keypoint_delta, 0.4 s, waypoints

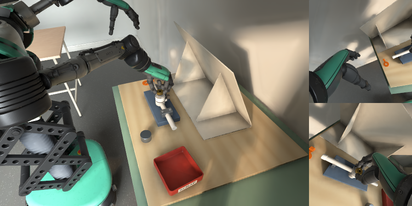R -1 433 549, -1 100 -1, 97 2 23, 18, tips 16 31 124, 24 63 126, 6 65 126, -10 40 59, -21 40 54. L -139 272 766, 0 100 0, -89 0 -46, 96, tips 15 12 123, 21 -106 124, 4 -106 125, -13 -107 122, -28 -104 102. Camera 533, -3 67 74, 100 5 0

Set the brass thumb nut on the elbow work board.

R498501497525500492478499512t501513496i498491497m499490496r500501498l500502497 L499500500501500500501499500
